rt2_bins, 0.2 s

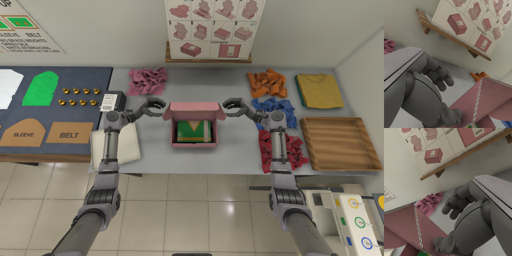R 575 -168 983, -6 94 -33, 100 6 0, 39, tips 15 20 124, 23 74 125, 5 74 125, -13 74 122, -34 75 110. L 576 146 984, -6 -94 -32, -100 6 0, 39, tips 15 -20 124, 23 -74 125, 5 -74 125, -13 -75 122, -34 -75 109. Base. Head 0 69. Camera 216 0 1654, 36 0 -93, 0 -100 0

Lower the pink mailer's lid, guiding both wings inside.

0 127 139 128 122 128 131 151 128 128 128 128 128 128 128 128 128 128 128 128 128 128 128 128 118 128 134 126 127 149 128 128 128 128 128 128 128 128 128 128 128 128 128 128 128 128 128 128 128 128
